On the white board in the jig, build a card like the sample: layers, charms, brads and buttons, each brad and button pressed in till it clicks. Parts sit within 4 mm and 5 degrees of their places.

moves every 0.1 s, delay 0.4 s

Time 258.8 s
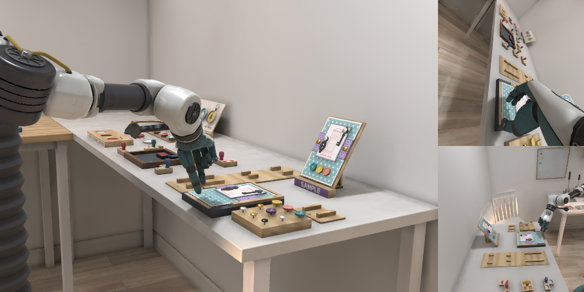C512 R498580521528596509503490599030t515524625i524568626m506569625r490540566l479539560e432519435

R520498498503518502500t500501500i500499500m500499500r500501500l500499500
R520498498502518505500t501509498i500496499m500496499r500500499l500500499
R520499498502518507500t500498501i500502500m500502500r500500501l500500501
R520499498501517509500i500502500
R520500498501517510500
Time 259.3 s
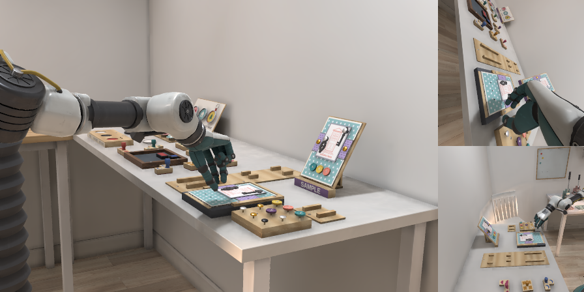C512 R508579519535593506533481592016t515531624i523562625m506563625r490540566l479539559e428529438

R520500498502517509500
R519500497502517509500l500500499
R519499497501516509500
R517499498501514508500
R515499498501513507500
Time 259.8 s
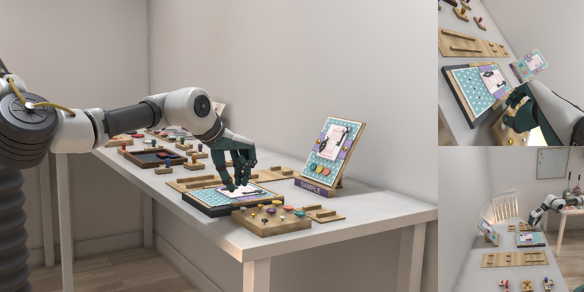C512 R519580518520598501563487577020t515530625i523564625m506564625r490540567l479539560e430541451

R512499498501511506500
R510499498501510505500
R509500498501508504500
R506501499500506504500
R503504500500504502500
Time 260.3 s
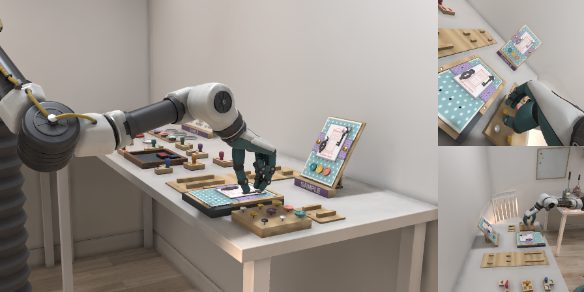C512 R527581517505600500581496558020t515529625i523564625m506564625r490540567l478539559e435544464

R501507500
R499507500
R498504500
hold
R499499500
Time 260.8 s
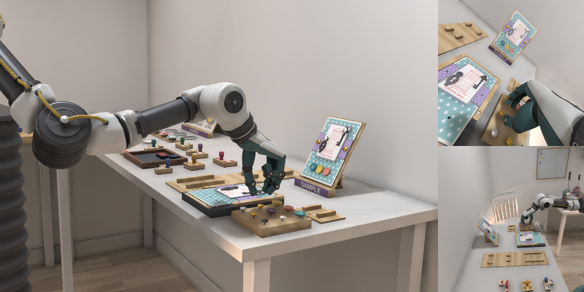C512 R530583516500600500587500550020t515529625i523564625m506564625r490540567l478539559e437545470

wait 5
R498498500
hold
hold
hold
R498503499
R497508498
